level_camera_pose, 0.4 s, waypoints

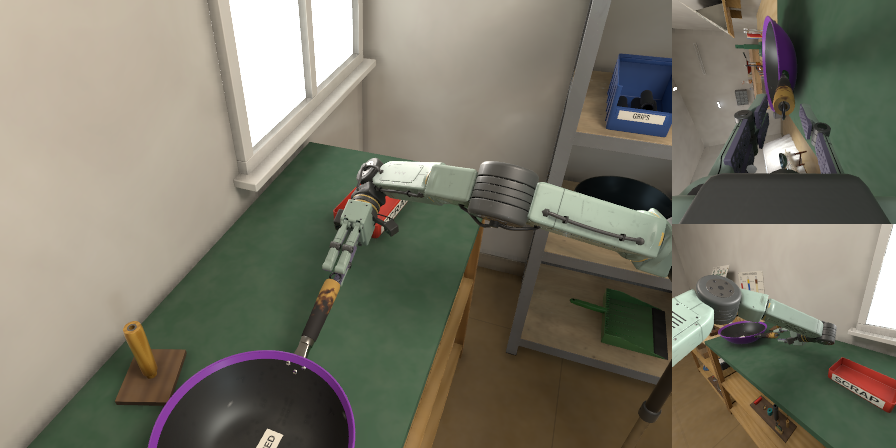R -26 715 762, -37 29 -88, 11 96 27, 41. Base. Camera 845, -3 62 79, 100 4 0
R494679440463529412511596527041 B500500500

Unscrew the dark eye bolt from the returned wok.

R493679438463529412511596527041
